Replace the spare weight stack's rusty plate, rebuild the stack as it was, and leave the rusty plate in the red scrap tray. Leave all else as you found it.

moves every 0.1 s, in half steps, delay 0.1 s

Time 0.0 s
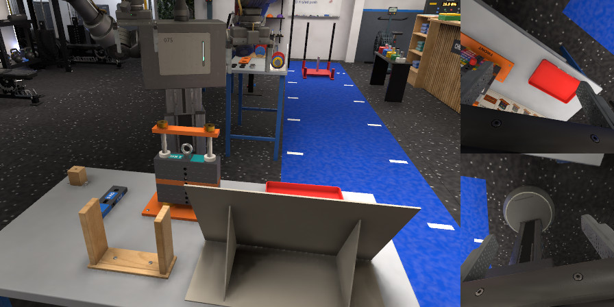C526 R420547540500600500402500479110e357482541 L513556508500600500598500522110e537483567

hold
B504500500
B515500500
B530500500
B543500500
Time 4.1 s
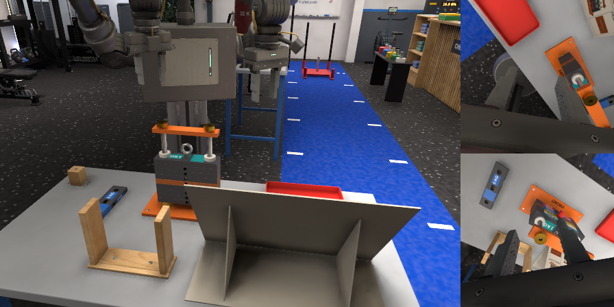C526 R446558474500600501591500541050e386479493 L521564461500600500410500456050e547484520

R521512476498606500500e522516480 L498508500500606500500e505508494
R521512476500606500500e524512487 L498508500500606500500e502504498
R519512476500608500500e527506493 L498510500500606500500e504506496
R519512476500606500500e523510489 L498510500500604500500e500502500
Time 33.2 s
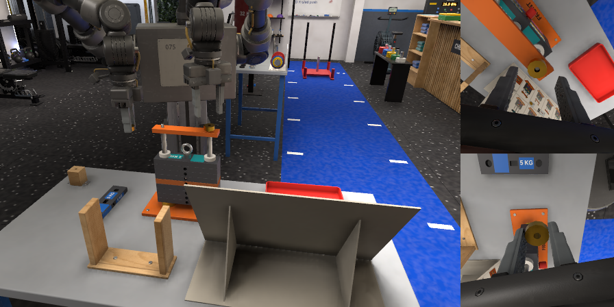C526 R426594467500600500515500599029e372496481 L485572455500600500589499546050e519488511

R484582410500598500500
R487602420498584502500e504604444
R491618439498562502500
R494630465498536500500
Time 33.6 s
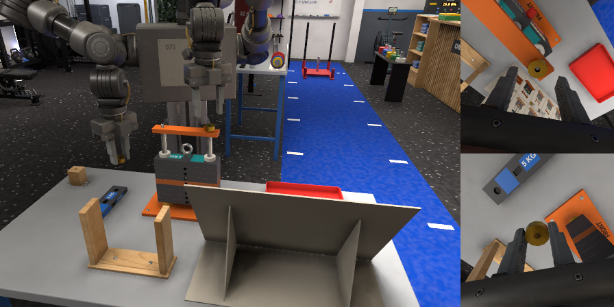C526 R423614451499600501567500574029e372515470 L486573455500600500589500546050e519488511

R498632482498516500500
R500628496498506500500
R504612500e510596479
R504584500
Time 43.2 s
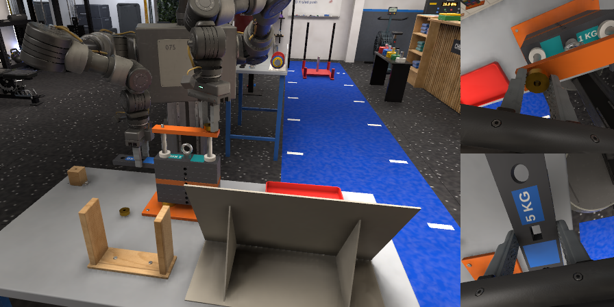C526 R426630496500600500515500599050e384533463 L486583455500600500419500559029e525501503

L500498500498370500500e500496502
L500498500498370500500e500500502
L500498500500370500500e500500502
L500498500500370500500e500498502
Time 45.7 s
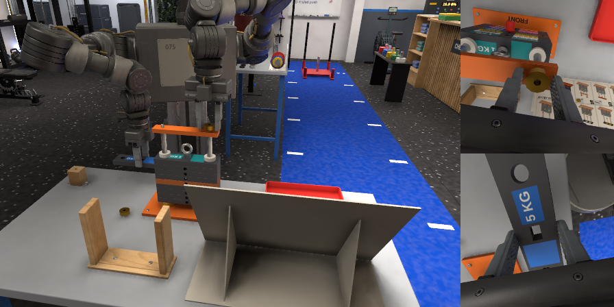C526 R426631496500600500515500599050e384533463 L486582454500600500589500455037e524498504

L500498502500630500500
L502500504500630500500e482472518
L502500502500630500500
L502498502500630500500e491484511
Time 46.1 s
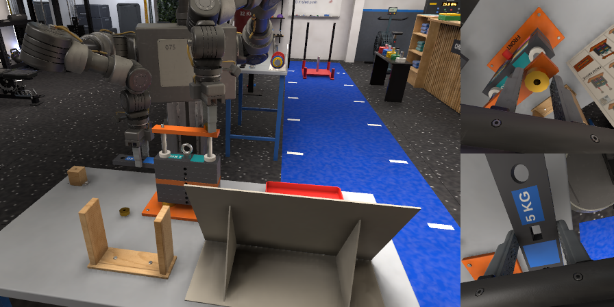C526 R426630496500600500515500599050e384533463 L486582455500600501519501402037e521493508

L500498502498630500500e498496502
L500500500498630500500e502500500
L502500500500628500500e500500500
L502500502500630500500e500500500
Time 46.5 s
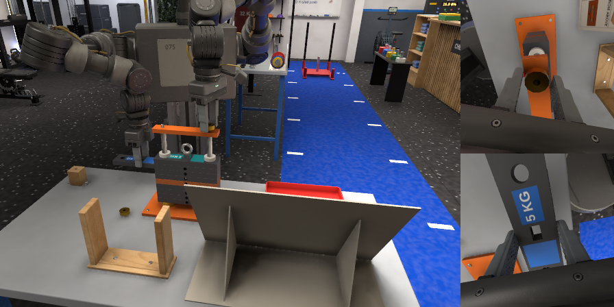C526 R426631496500600500515500599050e384533463 L486582455500600500435500424037e520492508

L500498502500630500500e500500500
L500498502500630500500e500500500
L500498502500630500500e500500500
L500500502500630500500e500500500
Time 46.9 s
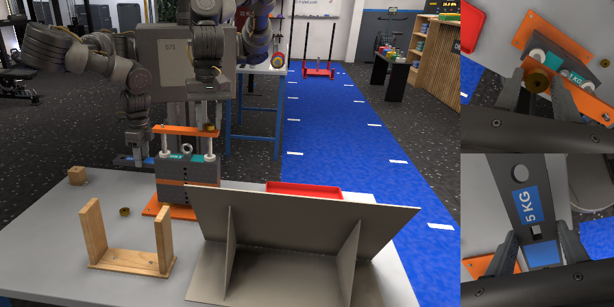C526 R426630496500600500515500599050e384533463 L486582455500600500400500503037e520492508

L500500502500628500500e500500500
L502500502500630500500e500500500
L502500502500632500500e500500500
L502498500500632500500e500500500
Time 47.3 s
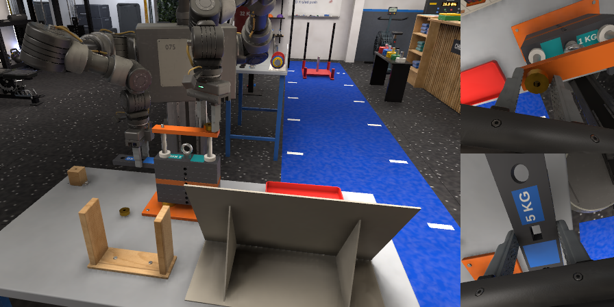C526 R426631496500600500515500599050e384533463 L486582455500600500431500573037e520492508

L500498500500630500500e500500500
L500498502500628500500e500500500
L500500502500630500500e500500500
L502500502500576500483
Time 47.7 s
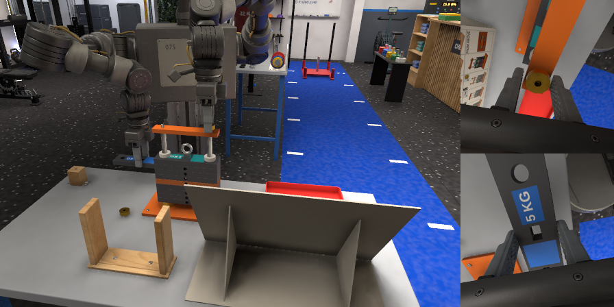C526 R426631496500600500515500599050e384533463 L486582455500600500526500596037e520492508

L502498502500480500500
L500498502500404500500
L500498500500374500500
L500500500500370500500
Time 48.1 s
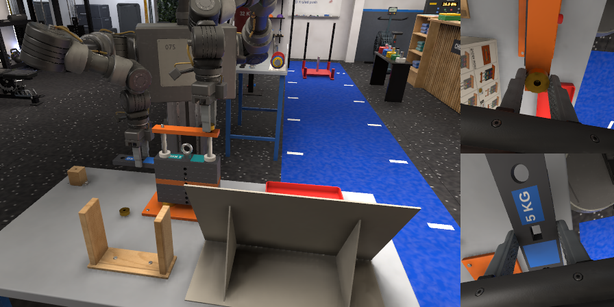C526 R426631497500600500515500599050e384533463 L486582455500600500508500600029e522495506

L500498500498368500500
L500498500498370500500
L500498500500368502500e512520487
L500498500498368502500e507508495
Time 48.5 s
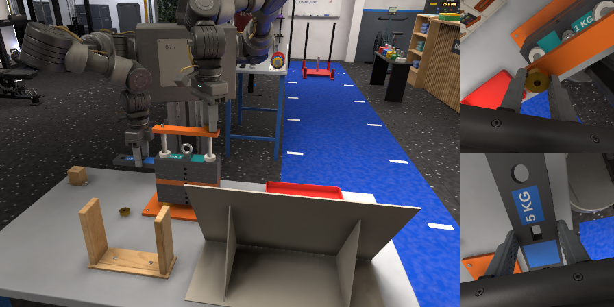C526 R426631496500600500515500599050e384533463 L486582455500600501427500569029e525500503

L500498500498368500500e502504498
L500498500500368500500e500502498
L500498500500370500500e500500500
L500498500498370500500e500500500
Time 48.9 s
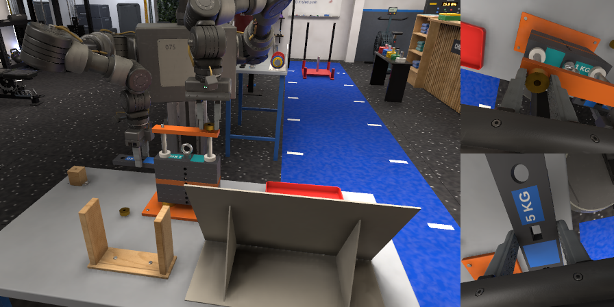C526 R426630497500600500515500599050e384533463 L486582455500600500401500485029e525501503

L500498500500370500500e500502500
L500498500500370500500e498498500
L500500500500368500500e498494502
L500500500500372500500e498498502
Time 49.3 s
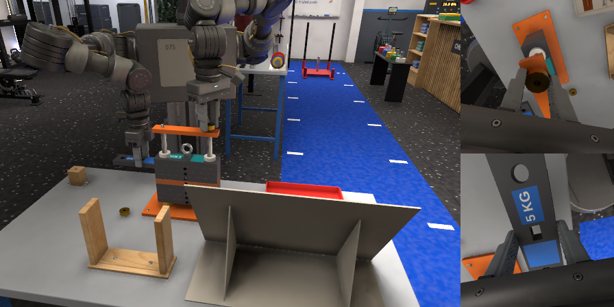C526 R426630497500600500515500599050e384533463 L486582455500600500451500413029e526501503

L500500500500370500500e498502500
L500500500500372500500e498500500
L500500500500370500500e500500500
L500500500500370500500e500502498
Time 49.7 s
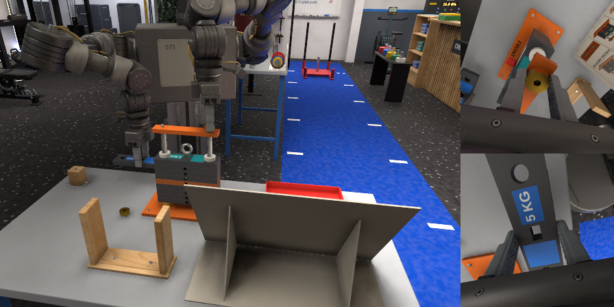C526 R426630497500600500515500599050e384533463 L486582455500600500537500407029e525501503

L500500500500370500500e500502500
L500500500500370500500e500504498
L500498500500368500500e500504498
L500500500500396500500
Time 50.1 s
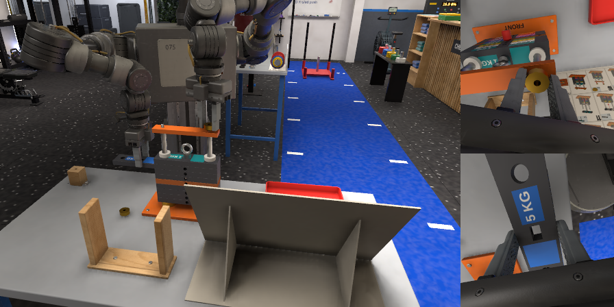C526 R426630497500600500515500599050e384533463 L486582455500600500596500472029e526501502

L500500500500444500500
hold
hold
hold
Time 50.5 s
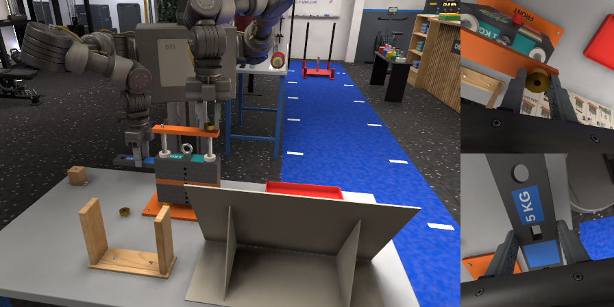C526 R426630497500600500515500599050e384533463 L486582455500600500600500507029e526502502

L500500500500550500510
L500500500500600500508e490476513
L500500500500628500500
L500498502500632500500
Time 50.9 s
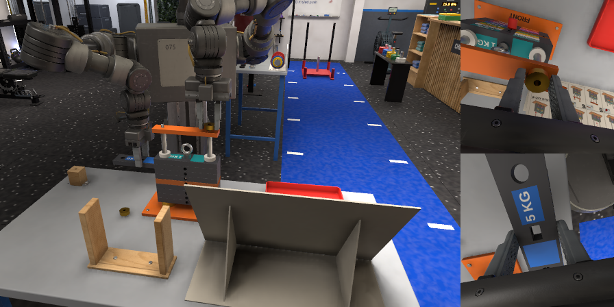C526 R426630496500600500515500599050e384533463 L486582454500600500594500465037e524499504

L500498502500628500500e484472518
L502498502500630500500
L502498504500630500500
L500498502500630500500
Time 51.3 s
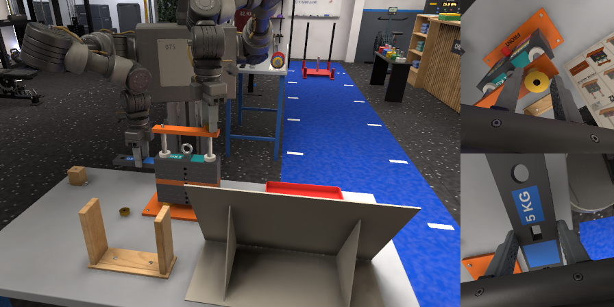C526 R426631496500600500515500599050e384533463 L486582454500600500541500409037e522495506

L500500502500628500500e495492506
L500500502500630500500
L502500500500628500500e502500502
L502498500500628500500e502502500
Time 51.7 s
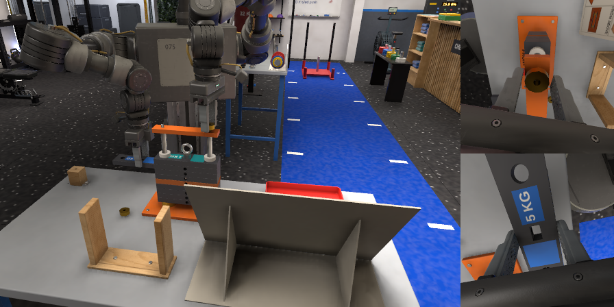C526 R426630496500600500515500599050e384533463 L485582455500600500453500412037e520492508

L500498502500630500500e504502498
L500498502500632500500e502500500
L500500502500630500500e504502498
L500500502500630500500
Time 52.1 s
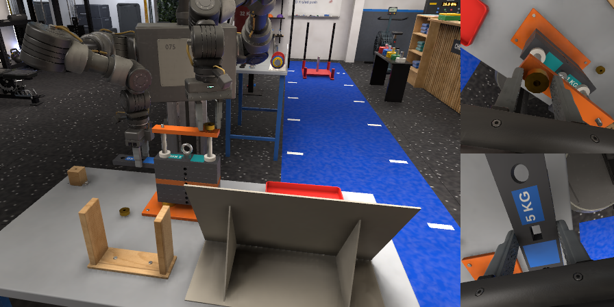C526 R426631496500600500515500599050e384533463 L486582455500600500400500493037e520493508

L500500500500628500500e500496504
L502498502500630500500e502500500
L500498502500630502500e506504499
L502498502500630500500e504502498
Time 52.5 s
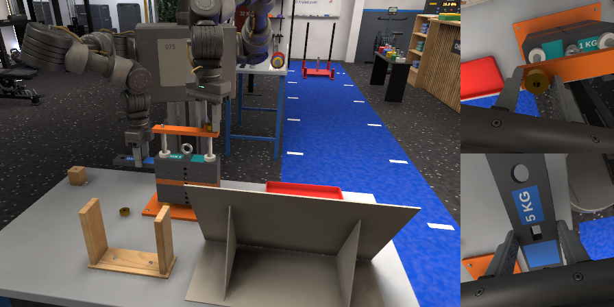C526 R425631497500600500515500599050e384533463 L486582455500600500432500573037e520492508

L502500502500630500500e502502498
L500498500500628500500e498498502
L500500502500628500500e498498502
L500498502500612500483e500502500
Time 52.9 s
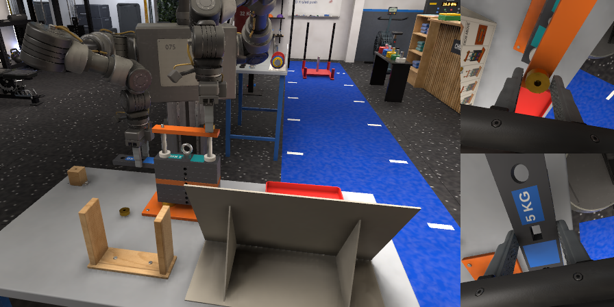C526 R426631496500600500515500599050e384533463 L486582455500600500515500599037e520492508

L502498502500530500500
L502500500500438500500
L500500500500384500500
L500500500500372500500
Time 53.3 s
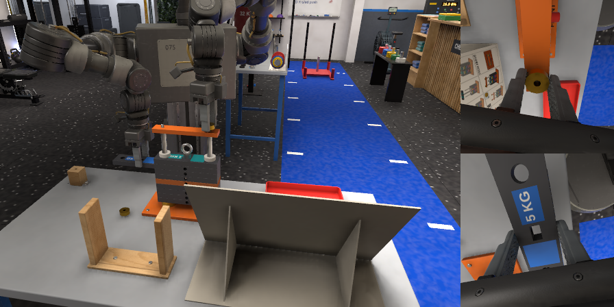C526 R426630497500600500515500599050e384533463 L486582455500600500519500598029e522495507

L500500500500368500500
L500500500498368500500
L500500500500370500500e512520487
L500500500500370500500e507512493
